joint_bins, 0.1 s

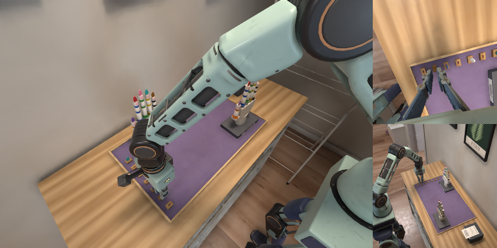R joints -30 44 9 98 -10 39 -46, 445 307 60, 0 0 -100, 100 0 0, 15. Torso joints 441. Base. Camera 219 416 658, 47 -47 -75, -71 -71 0

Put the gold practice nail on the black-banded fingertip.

128 130 128 128 128 126 128 28 128 128 128 128
